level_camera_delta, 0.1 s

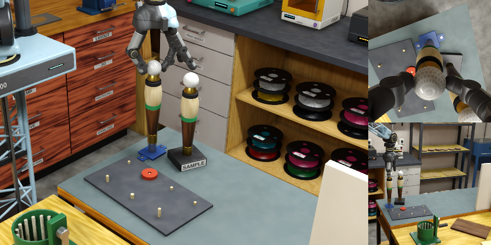R -56 599 1371, 0 100 0, 89 0 46, 37, tips 0 -32 176, 30 98 175, 0 28 178, -30 102 174. Base. Camera 1760, 2 49 87, 100 -4 0

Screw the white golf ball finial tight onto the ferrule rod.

R500500501500509500485t500512497i500497502m500483495r500505496 B500500500
